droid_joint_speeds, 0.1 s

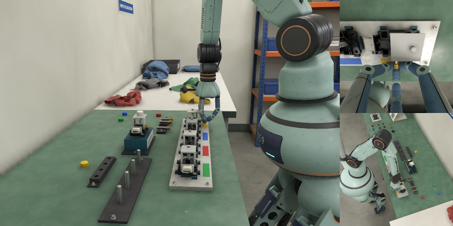R joints 54 32 135 39 11 42, 172 -278 34, 1 1 -100, -70 -71 -1, 7, tips 0 -15 146, 13 7 146, -4 2 142. Torso joints 278. Base. Camera 471 773 364, -14 -95 -27, -99 15 -2

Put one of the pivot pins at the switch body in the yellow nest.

[-0.02, 0.01, -0.04, -0.09, 0.02, 0.12, 1.00, 0.000, -0.024, 0.014, 0.021, 0.029, 0.019, 0.000, 0.000, 0.000, 0.000, 0.000, 0.000, 0.00]
